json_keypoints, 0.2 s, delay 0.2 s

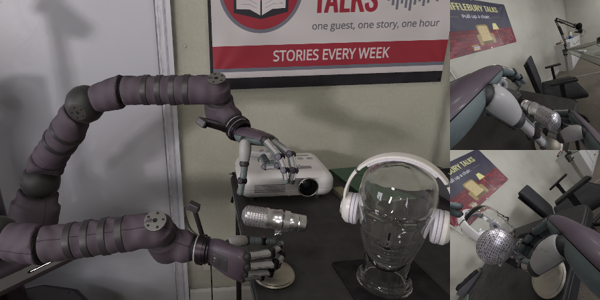R 811 399 795, 41 91 -9, 91 -41 0, 4, tips 15 32 139, 21 50 141, 5 51 140, -12 50 136, -27 48 121. L 764 410 922, 45 -34 -82, -89 -9 -45, 114, tips 15 24 137, 24 -109 141, 7 -110 141, -9 -32 70, -22 -32 62. Camera 1160 -157 1237, -63 71 -32, 75 66 -2
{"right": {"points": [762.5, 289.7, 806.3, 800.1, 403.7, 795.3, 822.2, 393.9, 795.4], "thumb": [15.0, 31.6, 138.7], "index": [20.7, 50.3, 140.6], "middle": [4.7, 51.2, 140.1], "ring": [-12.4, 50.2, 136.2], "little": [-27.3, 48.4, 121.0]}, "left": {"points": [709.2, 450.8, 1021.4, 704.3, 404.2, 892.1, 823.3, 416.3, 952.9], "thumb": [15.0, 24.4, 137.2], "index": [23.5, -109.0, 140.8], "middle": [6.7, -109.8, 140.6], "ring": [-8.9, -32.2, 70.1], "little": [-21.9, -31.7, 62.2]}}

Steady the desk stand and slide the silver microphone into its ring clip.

{"right": {"points": [762.8, 289.4, 806.7, 802.3, 402.6, 796.0, 820.6, 394.5, 796.0], "thumb": [17.1, 52.9, 131.9], "index": [19.4, 38.0, 134.9], "middle": [4.8, 44.0, 136.4], "ring": [-12.0, 48.4, 135.5], "little": [-27.3, 48.3, 121.0]}, "left": {"points": [735.8, 442.6, 1032.3, 711.7, 386.2, 909.3, 835.6, 428.4, 938.8], "thumb": [15.1, 24.6, 137.8], "index": [23.5, -109.2, 140.8], "middle": [6.7, -110.0, 140.6], "ring": [-8.9, -31.9, 69.8], "little": [-21.9, -31.7, 62.3]}}
